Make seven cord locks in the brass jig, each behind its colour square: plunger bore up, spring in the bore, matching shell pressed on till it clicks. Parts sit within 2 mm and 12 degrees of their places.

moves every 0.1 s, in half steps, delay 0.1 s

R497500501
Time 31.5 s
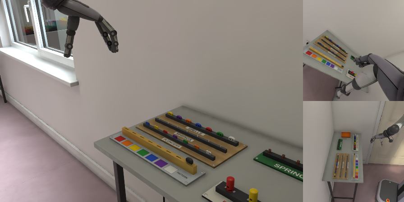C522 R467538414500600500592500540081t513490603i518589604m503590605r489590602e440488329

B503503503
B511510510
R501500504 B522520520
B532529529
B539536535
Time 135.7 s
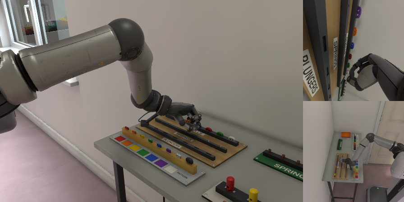C522 R530611457559561447571492570000t515534591i516544592m505536557r492535550e485531412

R433480463
R427488459e500476481
R420494455498496496500e501482484
R415498454494488491500
R418502454491482488500
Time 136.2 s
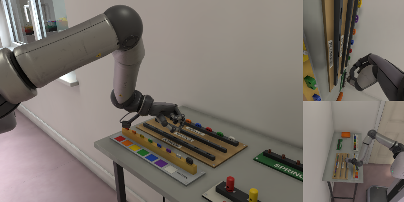C522 R516609449562560448569491572000t515534591i516544592m505536557r492535550e485525409

R424504460488478485500
R438510466488476485500
R454516476488476485500
R472518485491480488500
R485514493494488491500
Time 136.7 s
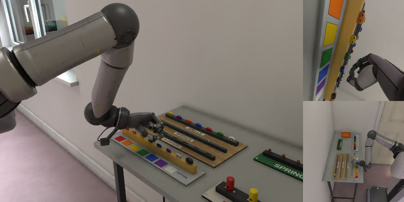C522 R504611442576548456555490583000t515534591i516544592m505536557r492535550e483526414

R494508499
hold
hold
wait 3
R499502502
R500504500
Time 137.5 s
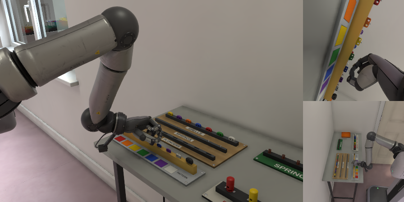C522 R503612442577546457553491585000t515534591i516544592m505536557r492535550e483527415

R498506499
R498504499
R497504501
hold
hold
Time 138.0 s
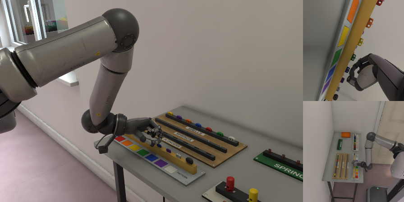C522 R503614442577546457553491585000t515534591i516544592m505536557r492535550e483528415

hold
hold
hold
hold
R499496502
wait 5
R498500499
R498502499t500503499i500497499m500501499r500500499
Rt500501500i500499500m500500499r500500499
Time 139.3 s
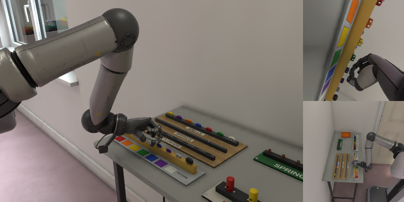C522 R503613442577546457553491585000t514534591i516544592m505537556r492535550e483528415

Rt500499500i500501500m500499500r500500501
Rt500498500i500503500m500499501r500500501
Rt500496500i500504500m500500501
Rt500498500m500500502r500500502
Rm500500504r500499503
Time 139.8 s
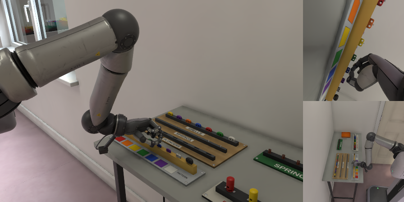C522 R503614442577546457553491585000t514531591i516547592m505536557r492535550e483528416

Rm500500504r500499504
Ri499501499m500501504
R497492501r500500502
R502486501502502501500
R516478505504508505500e506482475
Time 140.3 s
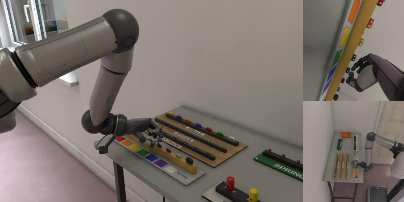C522 R504613442577547457553491584000t514531591i515549592m505537562r492534555e483527415

R537476509508516510500e511480464
R557476514510522514500e512480458
R571482518511524516500e513488461
R583488521511526516500
R594492523510524514500
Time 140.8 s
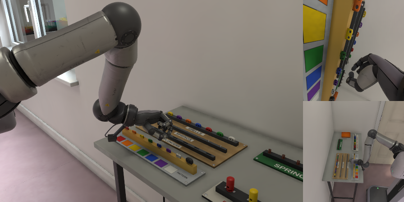C522 R515609445565557449566491575000t514531591i515549592m505537562r492534555e485524407

R598496524508516510500
R598500524
R591506524
R582514520
R560528516
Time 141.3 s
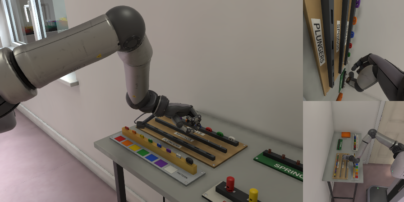C522 R536610450558561447572492569000t514531591i515549592m505537562r492534555e487528407

R540536511e507544511
R520530505
hold
hold
hold
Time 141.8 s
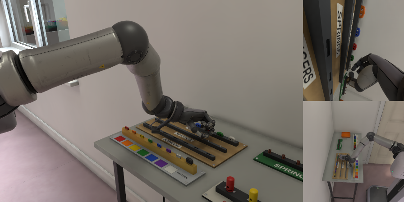C522 R541616451559561447571492570000t514531591i515549592m505537562r492534555e488534408

R497506501
R497514501
R497518501
R497514501
R497508501
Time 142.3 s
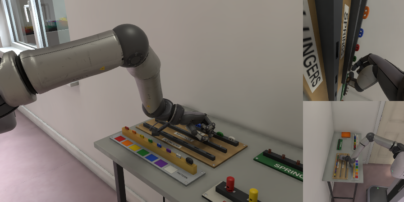C522 R541619451559561447571492570000t514531591i515549592m505537562r492534555e488536409

R497504501
R497502501
hold
hold
Rt500504500i500496500
Rt500505500i500495500
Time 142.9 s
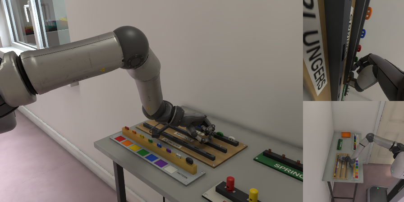C522 R541619451559561447571492570000t514532591i515548592m505537562r492534555e488536410

hold
Rt500500499i500499499
Rt501502498i501497498m500500499r500500499
Rt501503498m500500497r500500497
hold
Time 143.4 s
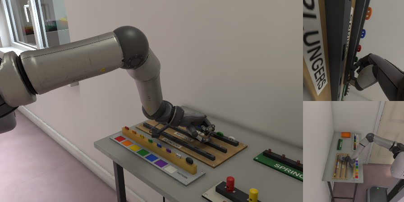C522 R541619451559561447571492570000t514534590i516545591m505537561r492534554e488536410

Ri500497499m500500497
Rm500500497r500500498
Rr500500498
Rm500500498
R499496502
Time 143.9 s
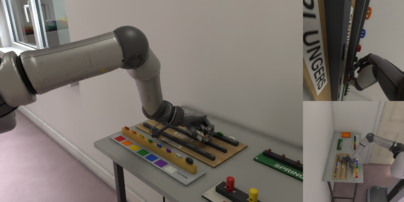C522 R541619451559561447571492570000t515534591i516545592m505537557r492534551e488536410

R499494502m500500499r500501499
R499488502
R497484501
R498476499
R495470497
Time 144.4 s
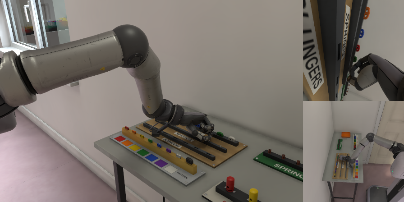C522 R541617452559561447571492570000t515535590i516544591m506537556r492535550e488535409

R484462492
R467460484
R449464475
R437472468
R427484462t500502499i500498499e499472476
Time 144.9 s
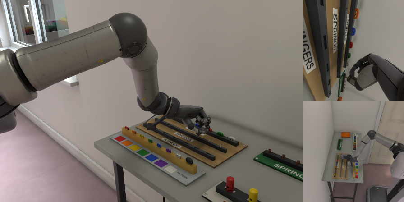C522 R536610448559561447571491570000t515535590i516544591m506537556r492535550e487527405

R422492459498500499500e500480477
R416496457496494495500m500500501r500500501
R413498458493484489500
R419502459490478486500
R428508464488476485500
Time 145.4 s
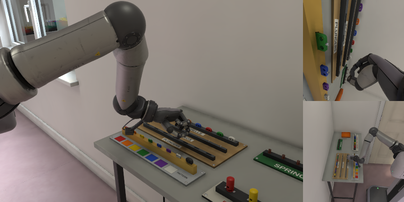C522 R519609439564558449567490574000t514535590i516544591m506537557r492535551e486523402

R444514472488476485500
R462520481488478485500
R478518491493484489500
R490512496
Ri500499499
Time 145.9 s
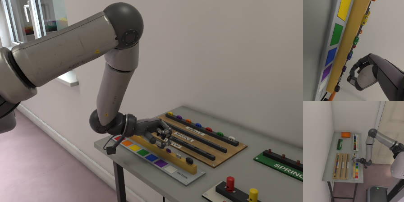C522 R510612435577547457553490584000t514535590i516544591m506537557r492535551e486525407

R500500500498500499500
hold
hold
R497498501
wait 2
R499494502t500501499m500500501
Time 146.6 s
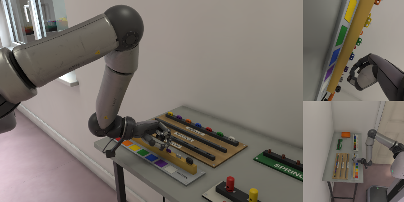C522 R510612434577546457553491584000t514535590i516545591m506537557r492535551e486526408

R501488503502502501500t500499500i500501500m500500502r500499502
R514484508504508505500t500496500i499503500m500501503r500499504e504488479
R530482516508516510500i499503500m500501503r500499504
R548484525510522514500t500497500m500500502r500500503
R560486533511524516500i500501500m500500502
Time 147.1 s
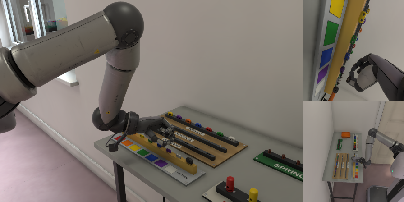C522 R514610437572552453560490580000t514531590i515548591m506537560r492534555e486523404

R570490539511524516500
R575494542509524515500
R580496545508516510500m500499501
R580500545e505524510
R577504543
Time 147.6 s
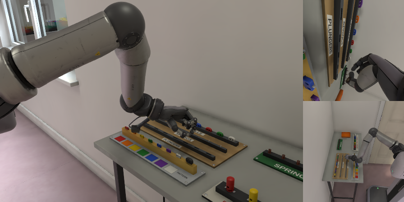C522 R532609446559561447572492569000t514531590i515548591m506537562r492534555e487525404

R567514537
R550526529
R532536520
R517530511
hold
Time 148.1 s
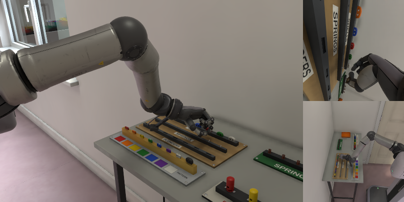C522 R541615451559561447572492569000t514531590i515548591m506536562r492534555e487533409

hold
hold
R497506501
R497514501
R498518499
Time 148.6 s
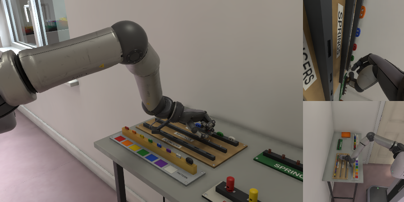C522 R541617452559561447571491570000t514531590i515548591m506536562r492534555e487534409

R498516499
R498510499
R497506501
hold
hold
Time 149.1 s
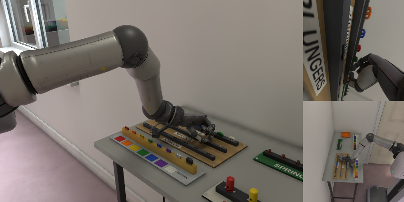C522 R541619451559561447571491570000t514531590i515548591m506536562r492534555e487536410

hold
Rt500505500i500495500
hold
hold
Rt500499500i500499500
Rt501502498i501497498m500500499r500500499
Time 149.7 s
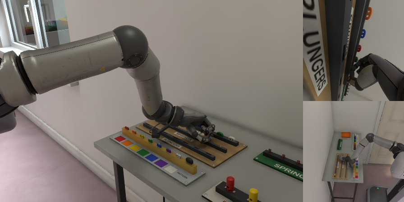C522 R541619451559561447571491570000t514534591i516545592m506536562r492534555e487536410

Rt501503498i501496498m500500497r500500497
hold
Rm500500497
Rm500500497r500500498
Rt500503499i500498499r500500498
Rr500501498
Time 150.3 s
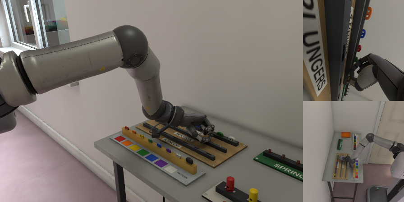C522 R541619451559561447571491570000t514534590i516544592m506536557r492534551e487536410

R498496499
R498494499
R498492499
R497488501
R497482501
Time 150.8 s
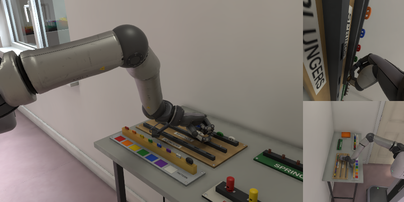C522 R541619451559561447571491570000t514534591i516544592m506536557r492535550e487535410

R499482502
R499486502
hold
hold
hold
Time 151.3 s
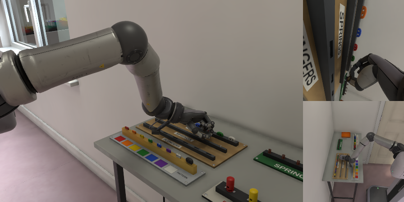C522 R541616452559561447571491570000t514534591i516544592m506536557r492535550e487534409

R498494499
R495486497
R482472491
R467462484e500466477
R449462475e499462471
R439470469e499464471
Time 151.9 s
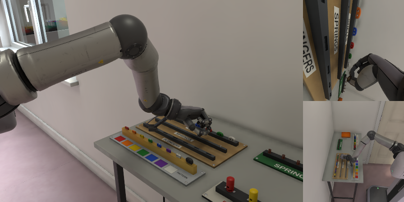C522 R536611448559561447571491570000t514534591i516544592m506536557r492535550e487529406

R428482464e498470477
R421490460
R414496456496492495500
R414500456492484490500
R419504459490478486500
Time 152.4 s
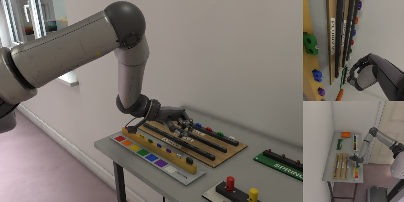C522 R519609439564558450567491574000t514534591i516544592m506536557r492535550e486523402

R428508464488476485500i501497498
R444514472489476484500e498514522
R462518481488478485500e500522523
R478516491492484490500
R490510496494492494500
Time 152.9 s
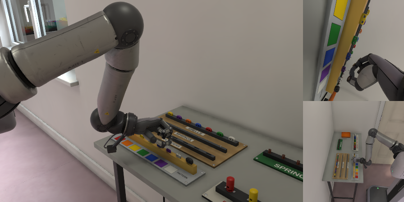C522 R510612435576548456554491584000t514534590i516544592m506536557r492535550e486525406

R496506500
hold
hold
hold
hold
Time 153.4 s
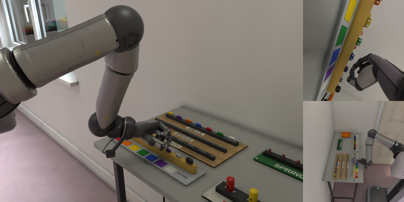C522 R510612435577546457553491585000t514534590i516544592m506536557r492535550e486526407

hold
hold
R500498500
hold
hold
hold
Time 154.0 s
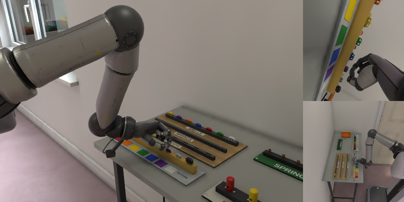C522 R510612434577546457553491585000t514534590i516544592m506536557r492535550e486526407

R497500501
R497502501
hold
hold
hold
hold
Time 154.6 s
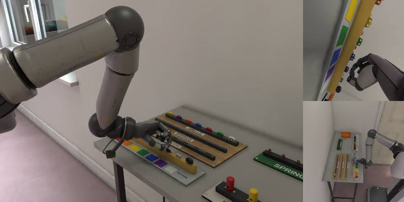C522 R510613434577546457553491585000t514534590i516544592m506536557r492535550e486526408

hold
hold
R498496499
hold
hold
